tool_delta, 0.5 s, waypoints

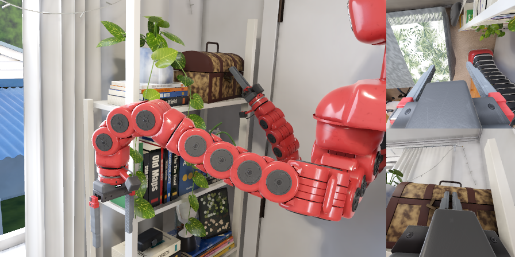R 153 53 1310, -60 -71 37, 52 0 85, 7. L -169 423 740, 0 100 0, 66 0 76, 80. Camera 1657, 1 21 98, 100 -4 0

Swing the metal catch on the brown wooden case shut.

R502500498500500500513 L500500500500500500500
